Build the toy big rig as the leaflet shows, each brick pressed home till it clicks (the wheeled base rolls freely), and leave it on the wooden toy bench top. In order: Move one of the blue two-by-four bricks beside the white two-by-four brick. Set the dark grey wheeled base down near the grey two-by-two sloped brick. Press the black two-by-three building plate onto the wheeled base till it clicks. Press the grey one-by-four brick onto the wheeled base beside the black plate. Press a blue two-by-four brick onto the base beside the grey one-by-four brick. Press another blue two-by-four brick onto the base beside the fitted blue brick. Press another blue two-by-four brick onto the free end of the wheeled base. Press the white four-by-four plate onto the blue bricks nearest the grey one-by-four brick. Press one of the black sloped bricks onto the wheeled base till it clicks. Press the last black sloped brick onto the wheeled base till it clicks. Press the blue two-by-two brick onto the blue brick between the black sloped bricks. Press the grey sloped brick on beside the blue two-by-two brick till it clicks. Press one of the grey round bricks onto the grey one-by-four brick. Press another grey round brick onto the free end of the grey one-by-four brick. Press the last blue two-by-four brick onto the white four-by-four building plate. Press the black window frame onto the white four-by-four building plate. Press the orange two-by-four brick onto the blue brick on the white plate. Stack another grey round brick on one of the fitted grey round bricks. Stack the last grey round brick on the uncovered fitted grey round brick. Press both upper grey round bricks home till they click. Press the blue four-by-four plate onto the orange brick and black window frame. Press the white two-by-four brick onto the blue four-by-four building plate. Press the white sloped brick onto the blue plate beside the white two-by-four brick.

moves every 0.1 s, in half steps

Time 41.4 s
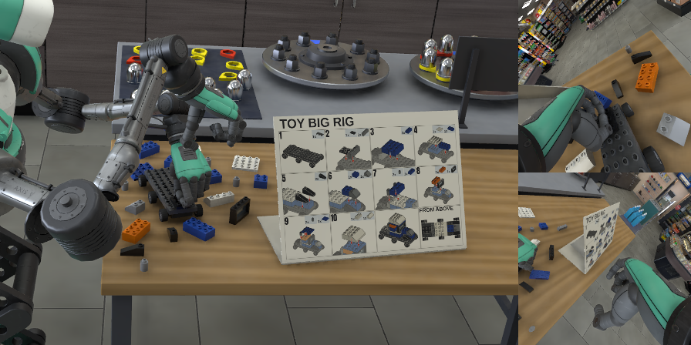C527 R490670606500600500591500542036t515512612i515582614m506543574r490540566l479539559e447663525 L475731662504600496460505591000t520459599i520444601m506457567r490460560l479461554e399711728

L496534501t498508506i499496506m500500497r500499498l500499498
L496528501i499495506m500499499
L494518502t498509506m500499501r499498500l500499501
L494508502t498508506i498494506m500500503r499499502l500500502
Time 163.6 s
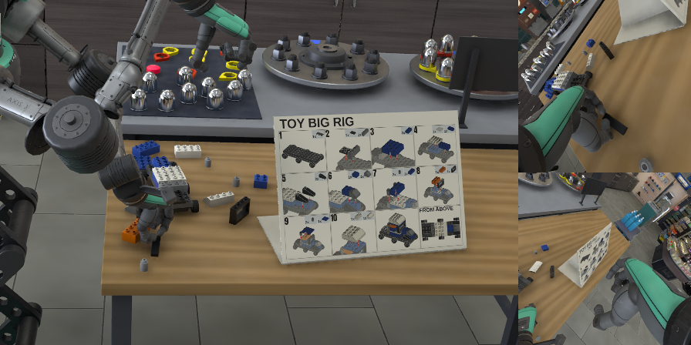C527 R492637619499600500591501541036t515512612i515582614m506543574r490540566l479539559e442639548 L464736632500600500452500412001t518465606i518441608m506457575r490459566l479461560e423672688

Li501506499
Li501505500
Lt500503500i500501499
Lt500501499i500501498m500500498r500500498l500500498
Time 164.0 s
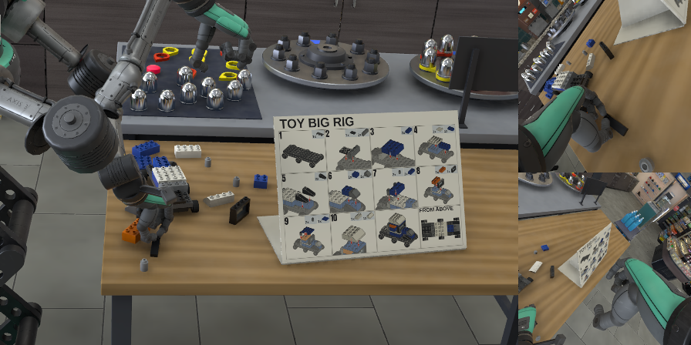C527 R492637620499600500591500541036t515512612i515582614m506543574r490540566l479539559e442639548 L464735632500600500452499412000t518465606i519444608m506457575r490459566l479461560e423672688

Lt500499499i500502499m500500497r500500497
Li500502499l501500497
Li500502500m500500497r500500497
Ll500499498
L500498500m500500498
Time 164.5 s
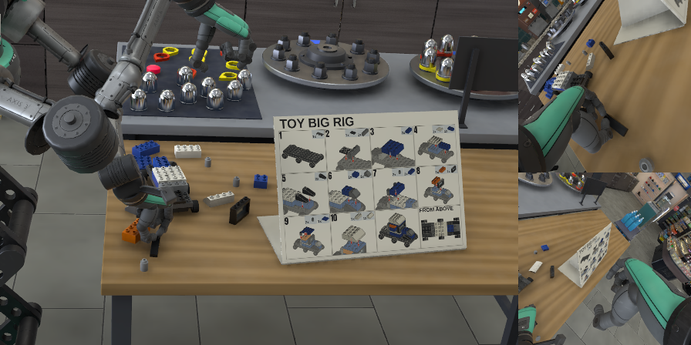C527 R492637620499600500591500541036t515512612i515582614m506543574r490540566l479539559e442639548 L464735632500600500452499412000t518465606i519445607m506456571r490459562l479461557e423672688

L499492498
L500486500t500498499i500502499
L500478500
L500472500
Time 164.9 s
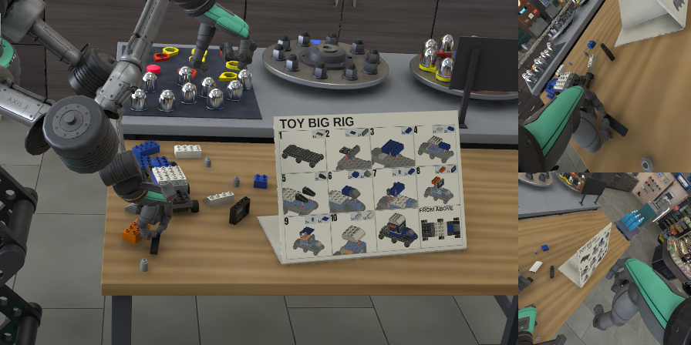C527 R492637619499600500591501541036t515512612i515582614m506543574r490540566l479539559e442639548 L464733632500600500452499412000t518465606i519445608m506456570r490459562l478460556e424671688

L500472500
L501476502
L501486502
L500494500
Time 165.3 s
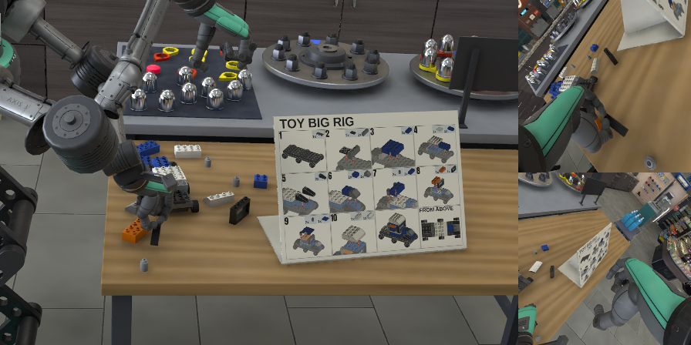C527 R492637619499600500591501541036t515512612i515582614m506543574r490540566l479539559e442639548 L464728632499600500452499412000t518465606i519445608m506456570r490459562l478460556e425670689

hold
hold
L499494503500506500500
L499488506500514500500
L498482511500524500500
